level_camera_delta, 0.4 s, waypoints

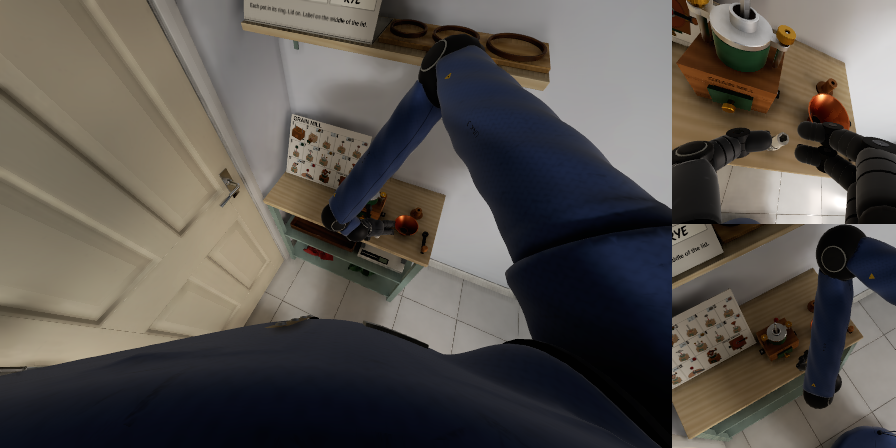R 180 828 494, 44 74 51, 90 -31 -32, 27, tips 0 -26 158, 15 25 160, -15 24 160. Base. Camera 931, 0 86 52, 100 0 0

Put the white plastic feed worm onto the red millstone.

R511525506499500501498t500502500i500498500m500498500
